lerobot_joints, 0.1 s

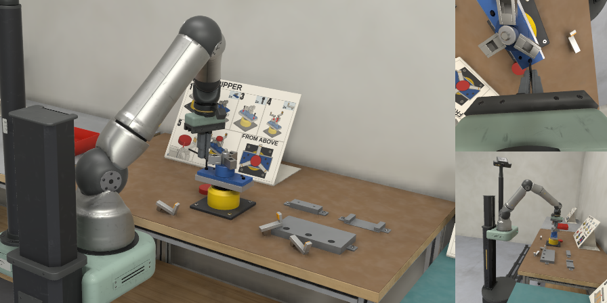R joints 26 38 48 100 -32 57 -35, 556 82 993, 0 2 -100, -93 37 1, 4. Torso joints 552. Base. Camera -1106 -1050 1691, 80 50 -32, 55 -84 4
{"j1.pos": 25.9, "j2.pos": 38.2, "j3.pos": 47.6, "j4.pos": 99.6, "j5.pos": -31.5, "j6.pos": 56.6, "j7.pos": -34.8, "grip.pos": 4, "t1.pos": 552.3, "forward.pos": 0.0, "left.pos": 0.0, "turn_left.pos": 0.0}

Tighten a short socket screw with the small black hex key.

{"j1.pos": 25.8, "j2.pos": 38.6, "j3.pos": 47.9, "j4.pos": 99.5, "j5.pos": -31.8, "j6.pos": 57.5, "j7.pos": -36.4, "grip.pos": 0, "t1.pos": 552.3, "forward.pos": 0.0, "left.pos": 0.1, "turn_left.pos": 0.0}
